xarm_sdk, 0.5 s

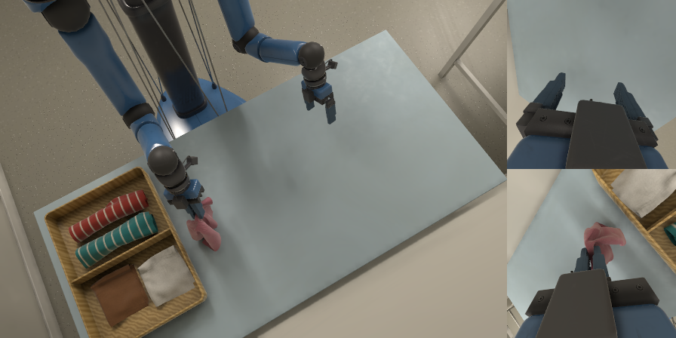R 627 -179 208, 50 2 -87, -48 -82 -30, 11. L 507 327 143, 43 0 -90, -89 -17 -42, 94. Base. Camera 932 -107 1318, -29 12 -95, 49 87 -4
right.set_servo_cartesian([626.5, -179.0, 207.8, -161.1, -23.7, -38.3])
right.set_gripper_position(99)
left.set_servo_cartesian([507.1, 326.6, 142.5, -155.1, -4.1, -81.1])
left.set_gripper_position(848)
base.move(0.0, 0.0, 0.0)

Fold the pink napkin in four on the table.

right.set_servo_cartesian([639.9, -203.2, 231.0, -149.5, -21.6, -57.7])
right.set_gripper_position(57)
left.set_servo_cartesian([507.1, 326.6, 142.6, -155.1, -4.1, -81.1])
base.move(-0.1, 0.0, 0.0)
